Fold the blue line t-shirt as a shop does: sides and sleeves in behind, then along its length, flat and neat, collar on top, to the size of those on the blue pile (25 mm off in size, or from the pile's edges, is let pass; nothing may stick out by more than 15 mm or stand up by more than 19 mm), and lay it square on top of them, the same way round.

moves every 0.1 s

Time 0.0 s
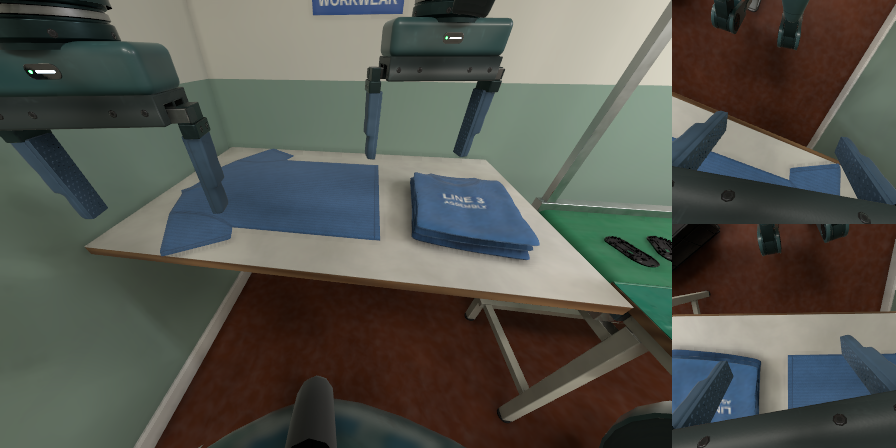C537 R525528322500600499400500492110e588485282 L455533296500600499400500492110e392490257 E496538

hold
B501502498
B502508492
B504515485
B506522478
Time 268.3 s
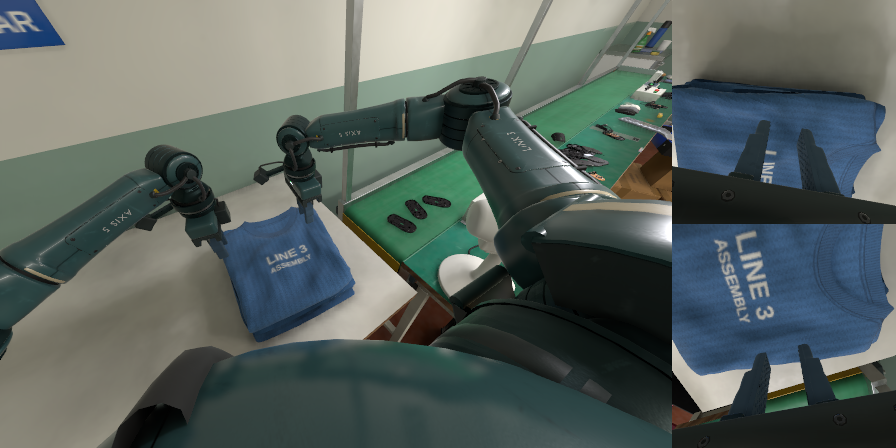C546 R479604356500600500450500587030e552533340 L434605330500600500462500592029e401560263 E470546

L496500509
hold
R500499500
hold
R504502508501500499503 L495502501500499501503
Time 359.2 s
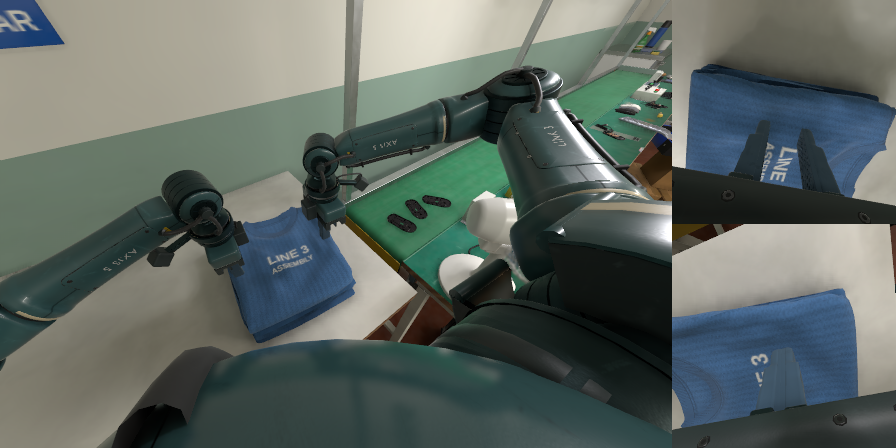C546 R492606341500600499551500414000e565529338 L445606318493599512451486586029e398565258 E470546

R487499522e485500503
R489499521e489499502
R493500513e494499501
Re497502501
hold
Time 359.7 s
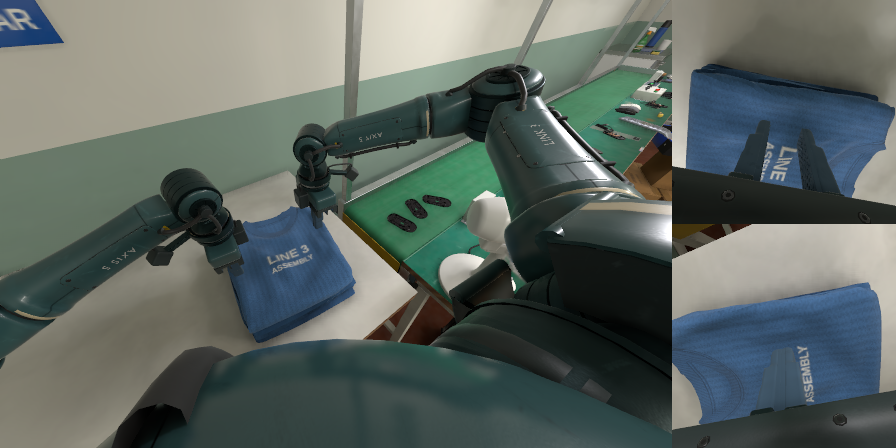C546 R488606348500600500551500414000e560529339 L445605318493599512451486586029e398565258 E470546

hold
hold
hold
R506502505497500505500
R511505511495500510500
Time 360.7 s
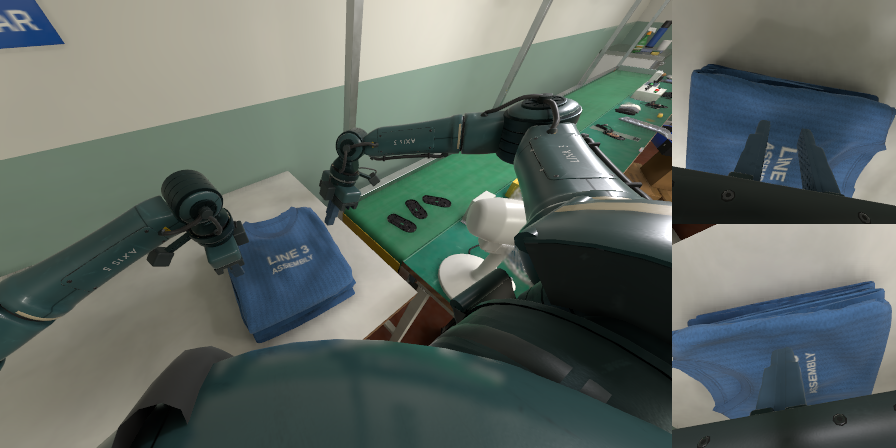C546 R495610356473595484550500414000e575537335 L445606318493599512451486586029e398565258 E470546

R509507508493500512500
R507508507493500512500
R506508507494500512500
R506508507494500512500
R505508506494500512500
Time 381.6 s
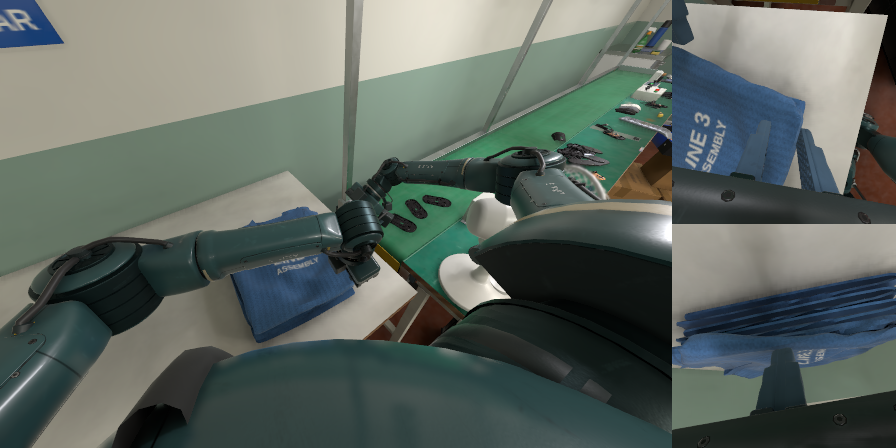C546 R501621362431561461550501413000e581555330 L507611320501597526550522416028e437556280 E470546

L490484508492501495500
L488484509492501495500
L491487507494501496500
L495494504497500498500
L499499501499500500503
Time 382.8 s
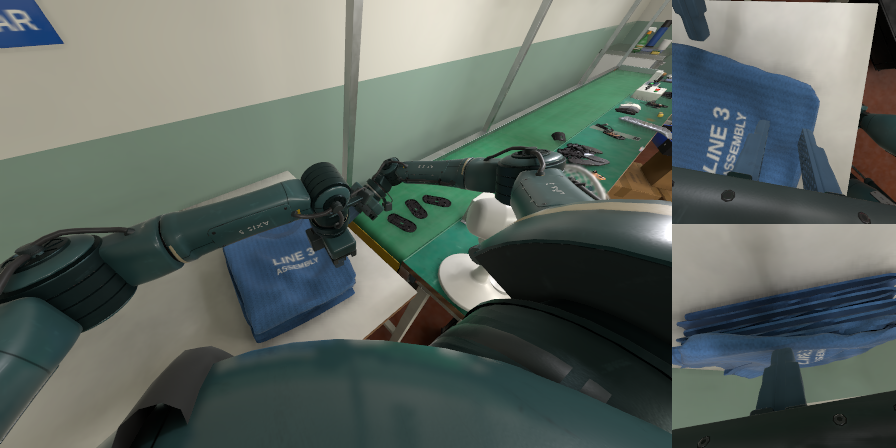C546 R501621362431561461550501413000e581555330 L498604324506599515541511409031e429553279 E470546

L472494501499517502503
L472495502499517502500
L472496501499517503500
L472496502499517503500
L472496502499517503500
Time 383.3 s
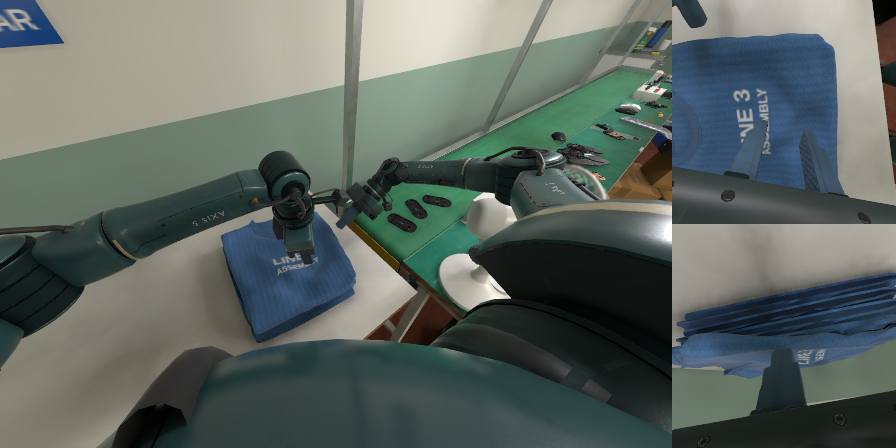C546 R501621362431561461550501413000e581555330 L483602324506599511509511401034e418550276 E470546

L473497503499517503500
L473498502499517503504
L472498503499517503500
L473498503499518503504
L473499504499518502500
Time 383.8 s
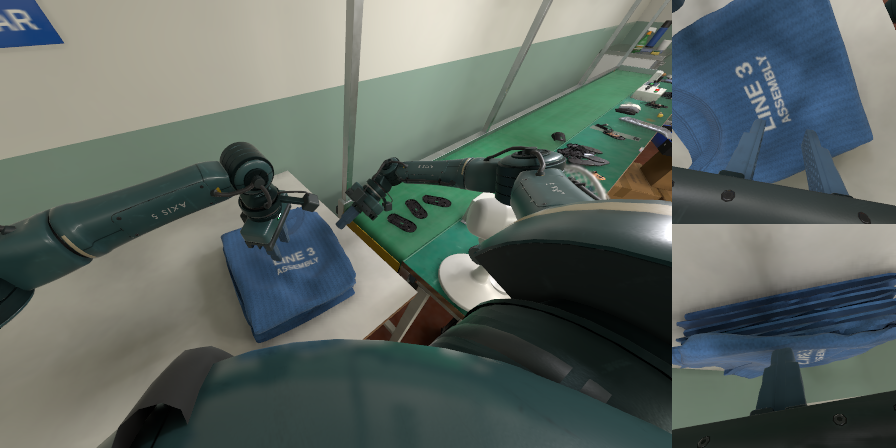C546 R501621362431561461550501413000e581555330 L468600326504600508477509403038e409547272 E470546

L473500504499517502500
L474500504499517502500
L474500504499517502500
L473500504498517501503
L474500505498518501500
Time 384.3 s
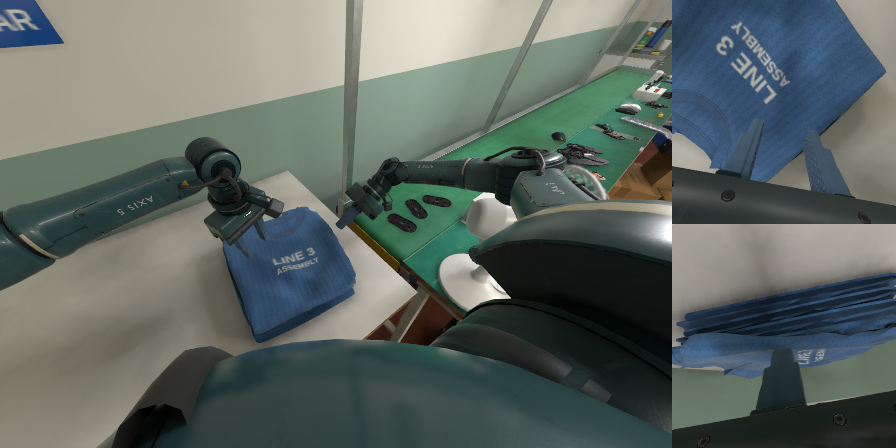C546 R501621362431561461550501413000e581555330 L455600328503600505450506414041e403546268 E470546

L474500505499518502500
L474500505499517502500
L474500505498517501500
L474500506498518501503
L475500506499518502500
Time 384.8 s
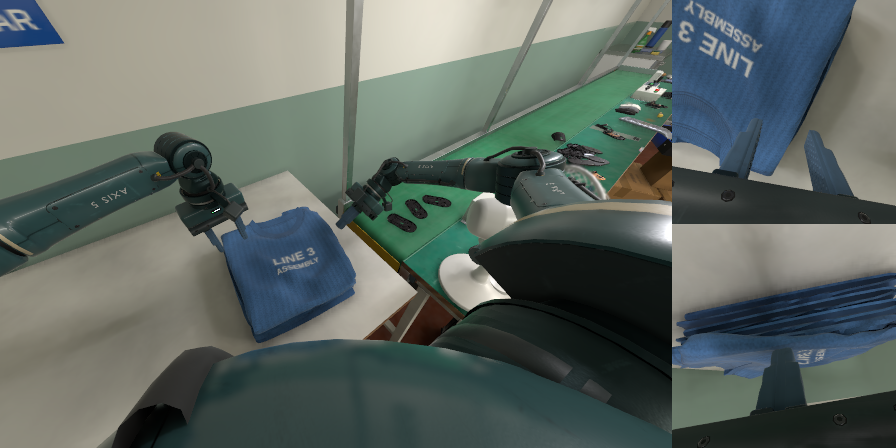C546 R501621362431561461550501413000e581555330 L439600331502600501422502437044e400544266 E470546

L476500506499516502500
L485500503499510501500
L495500501
hold
hold
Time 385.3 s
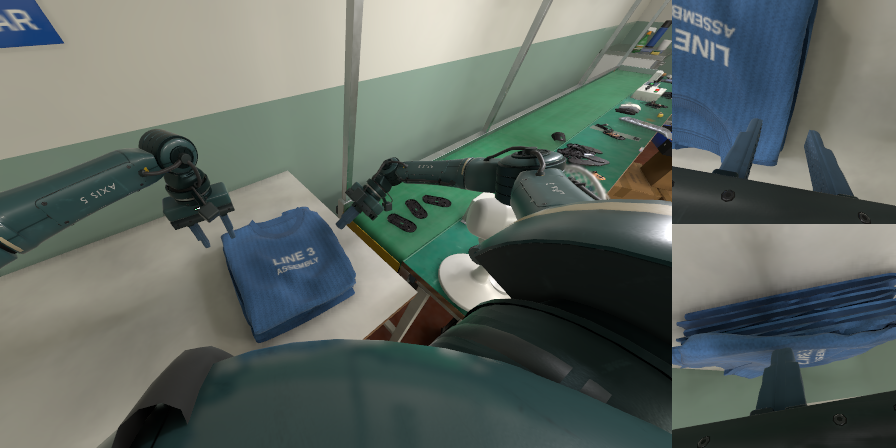C546 R501621362431561461550501413000e581555330 L433600332500600499413500450044e399544265 E470546

R496491501505497498510 L493500490
R491482503510494495508 L486499480
R488478503512492494500 L483498475
R488481503513492495500 L484498476
R488484503513492495503 L486499478500500500500
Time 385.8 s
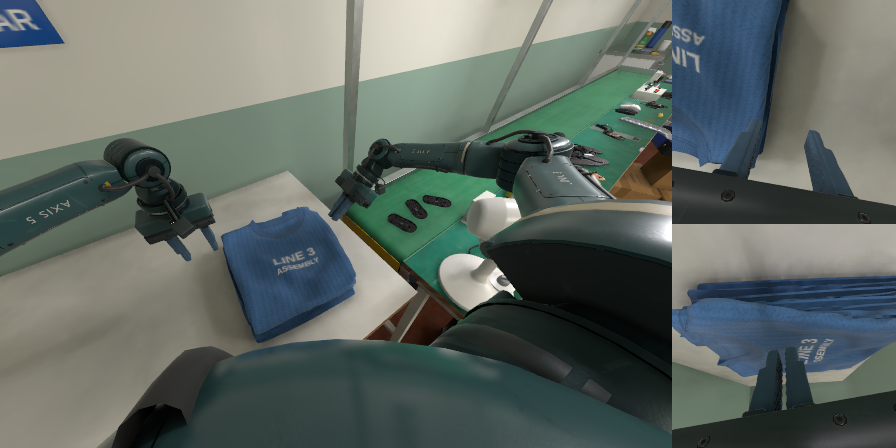C546 R496612364441573467560513421007e580549332 L426600322500600500413500450044e390544257 E470546

R487485503512493495505e492485506 L488499480
R485488503512493495500 L489499482
R485493504513492495503 L490499485
R485497503511490497500 L493499487501500499500
R484499503509489498500 L495499488501500498500
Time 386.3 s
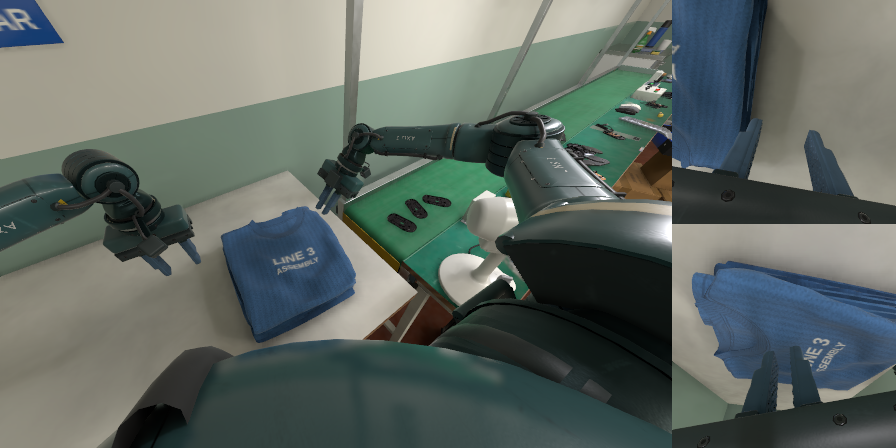C546 R488608365452584475573523436014e574543335 L421599313501600501413502450044e383543248 E470546

R482500502509488498500 L496499489501500498500
R481500501509488498505 L496499489501500498500
R480500501508488498500 L496499489501500497500
R479499502509488498503 L496499489501500497500
R478500502509488499500 L497499490501500497500
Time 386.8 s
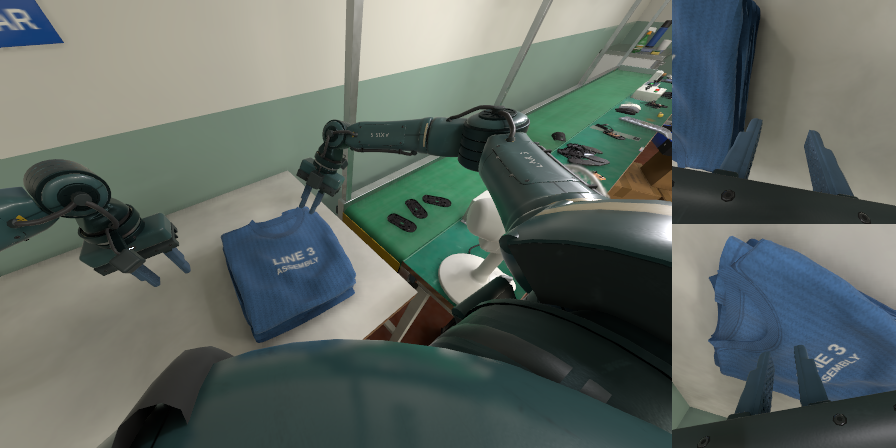C546 R477607366460589479586529459022e563542339 L419598307506600503414507450044e379544241 E470546

R478500502509488499503 L497499490502500498500
R478500501508488498500 L498499491502500498500
R477500501508488498500 L498499492501500497500
R477500501509488498500 L498500493501500497500
R478500502509488498505 L499500493501500498500
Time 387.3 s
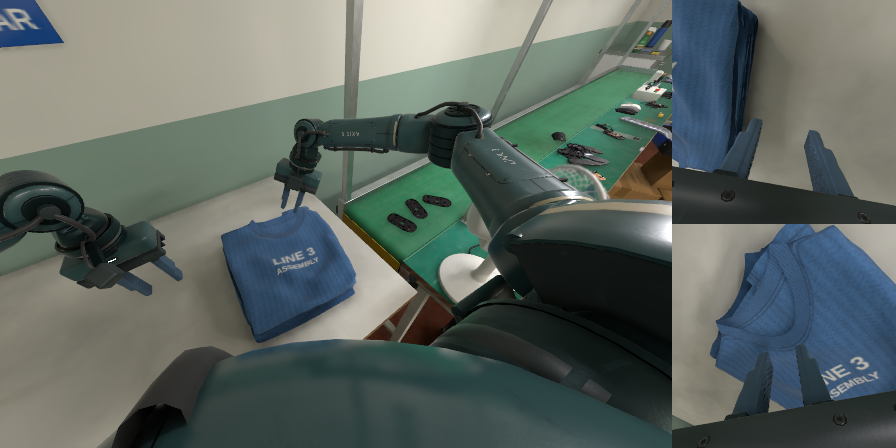C546 R465608367467593485594531485029e550542340 L418598302511599506414512451044e376545234 E470546

R478500502509488499500 L500500494501500498500
R478500501509487499503 L500500496501500497500
R479500501509488498500 L499500498502500497500
R480500501509488498500 L499499499502500498500
R481502500507488498500 L500499499
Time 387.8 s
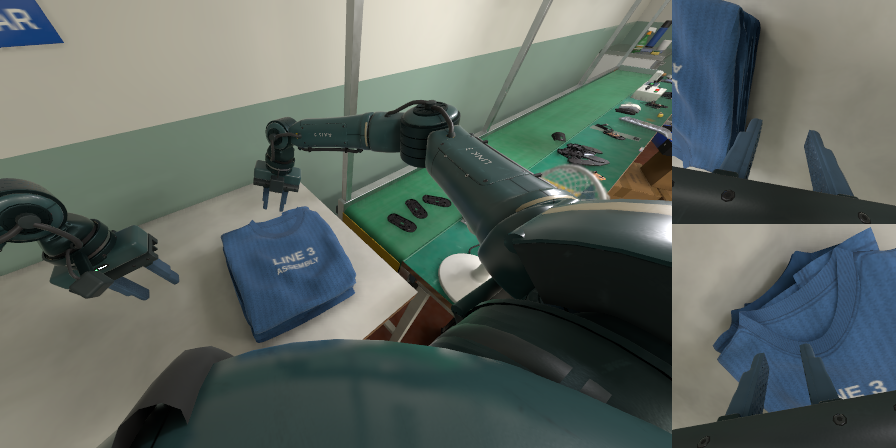C546 R453608368472596493595528513033e537541340 L418598301515599509415517451044e375545230 E470546

R482504500506488498500
R483507500506488497500
R483508499506487497503
R483510499505487497500
R483512500505488497500
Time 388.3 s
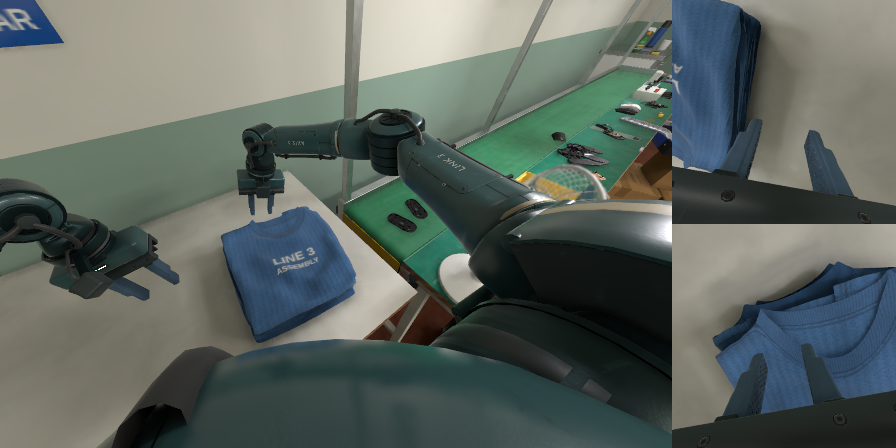C546 R445611367478597497591522535036e524543337 L418598301515599509415517451044e375545230 E470546

R483513500506488497500
R485512499506489498500
R491507499504493499500
R497502500
hold
R500500500500500500500
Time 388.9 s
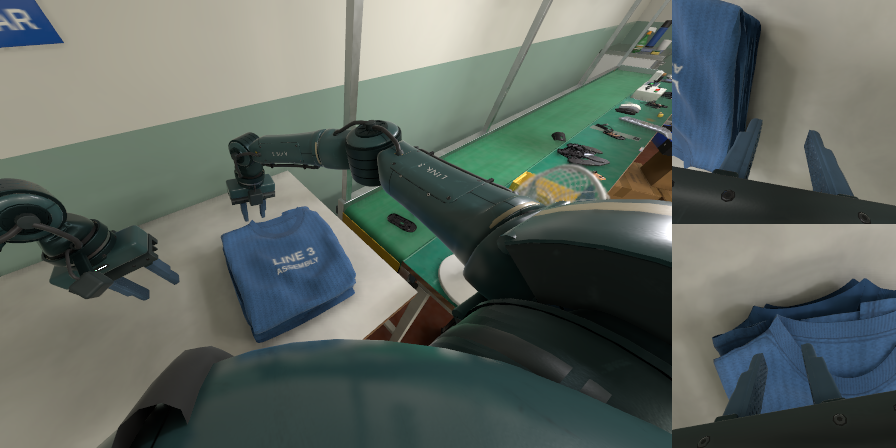C546 R439616367481598501585516550036e515545333 L418598301515599509415517451044e375545230 E470546

hold
R500501500
R500505501
R499510501
R498513501
R499513501
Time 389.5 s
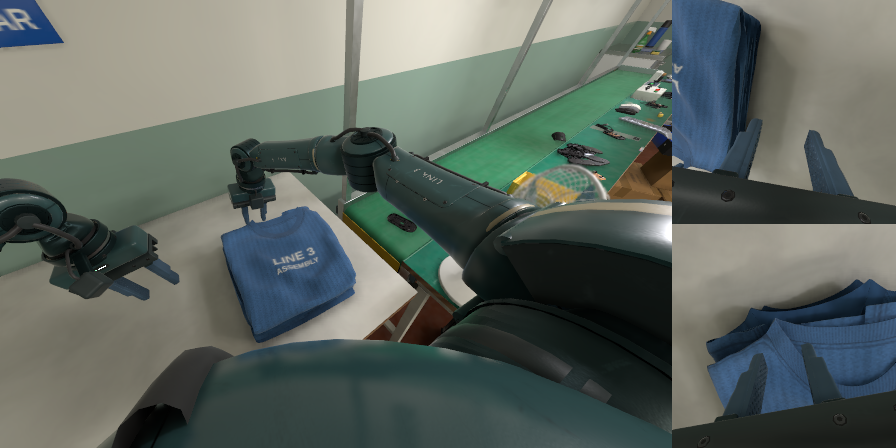C546 R438620367481598501585516550036e513548332 L418598301515599509415517451044e375545230 E470546

R500511501
R500510500
R499509500
R499508500
R500508500
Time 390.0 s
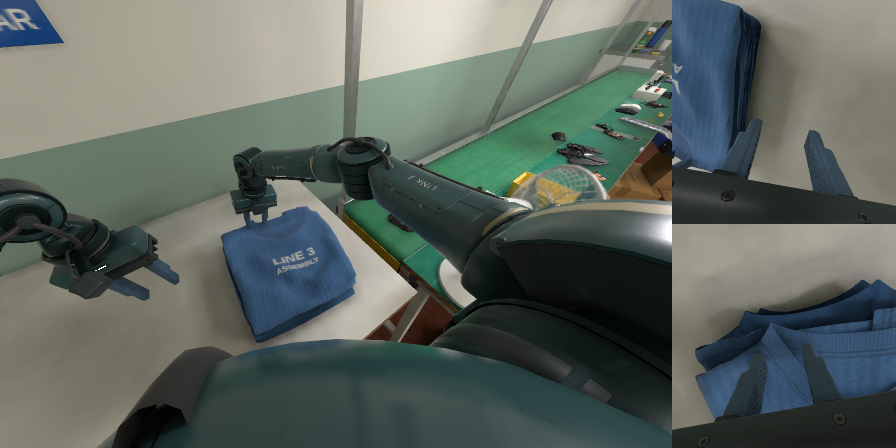C546 R438625368481598501585516550036e512551331 L418598301515599509415517451044e375545230 E470546

R500508500
R500507500
R500506500
hold
hold
hold
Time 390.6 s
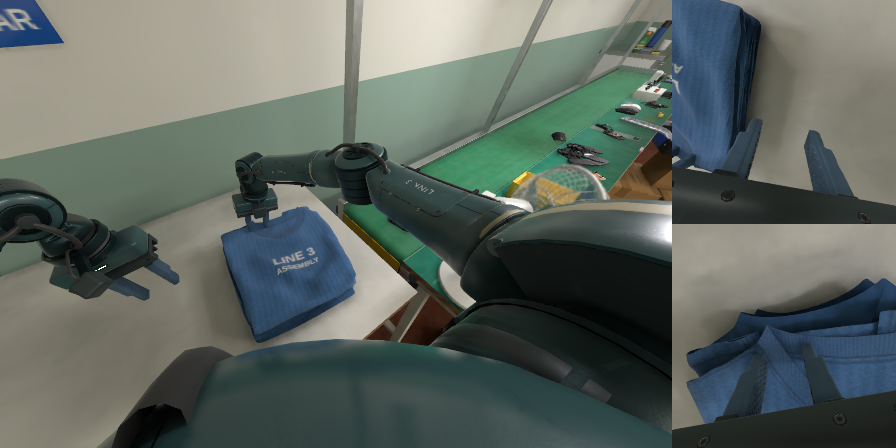C546 R438628368481598501585516550036e511553330 L418598301515599509415517451044e375545230 E470546

R499501500499500501494
R498501499498500502490
R497500498498500503500
R497500499499500503495
R498501499499500503500
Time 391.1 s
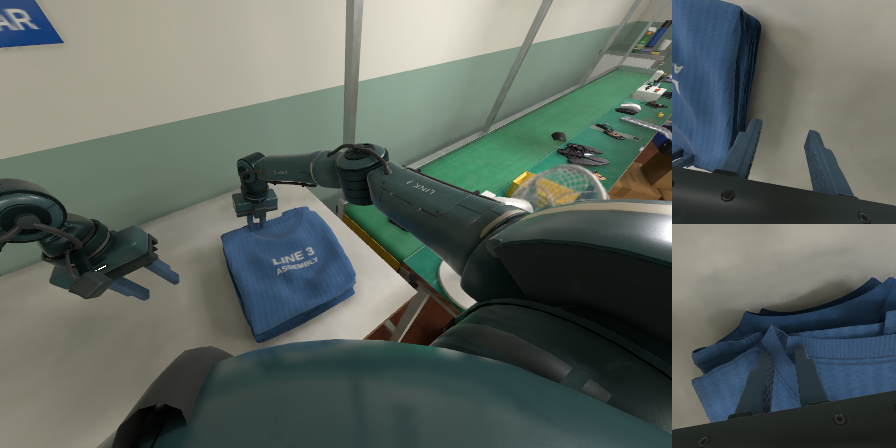C546 R437628367478598499584520550021e511553330 L418598301515599509415517451044e375545230 E470546

R498500499498500503497
R498500498
R498501498499500502496
R498501499
R498500499499500501497
